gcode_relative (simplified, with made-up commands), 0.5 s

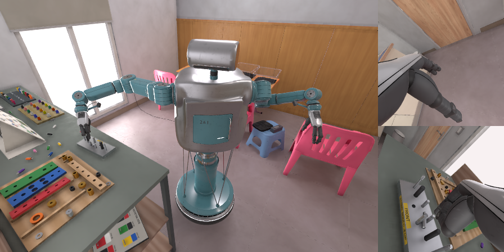R 128 -664 72, 25 6 -97, 93 25 25, 0, tips 21 44 80, 17 50 125, 6 44 74. L 145 540 51, 0 0 -100, -100 0 0, 96, tips 15 12 123, 21 -106 124, 4 -106 125. Base. Camera 951 -137 676, -83 2 -56, 3 100 -1

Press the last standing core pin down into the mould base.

T1 G91 G1 X-15.2 Y9.5 Z-8.0
